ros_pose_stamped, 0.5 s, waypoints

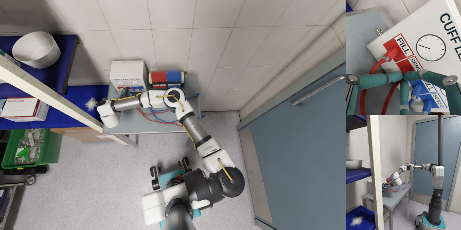R 725 142 68, 82 -28 -51, -4 -90 43, 4, tips 0 -9 199, 6 4 198, -7 6 199. Base. Camera 149 -18 944, 34 -10 -93, -28 -96 0
pose: {position: {x: 0.7246, y: 0.1417, z: 0.0678}, orientation: {x: 0.864, y: 0.085, z: 0.452, w: 0.204}}
gripper: {position: 0.0040}
thumb: {thumb_x: 0.0000, thumb_y: -0.0085, thumb_z: 0.1985}
index: {index_x: 0.0061, index_y: 0.0036, index_z: 0.1982}
middle: {middle_x: -0.0073, middle_y: 0.0064, middle_z: 0.1989}
base: {forward: 0.0000, left: 0.0000, turn_left: 0.000}

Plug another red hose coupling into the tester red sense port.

pose: {position: {x: 0.7235, y: 0.1424, z: 0.0670}, orientation: {x: 0.865, y: 0.085, z: 0.451, w: 0.204}}
gripper: {position: 0.0181}
thumb: {thumb_x: 0.0000, thumb_y: -0.0148, thumb_z: 0.1996}
index: {index_x: 0.0131, index_y: 0.0080, index_z: 0.1989}
middle: {middle_x: -0.0133, middle_y: 0.0074, middle_z: 0.1999}
base: {forward: -0.0002, left: 0.0001, turn_left: 0.000}
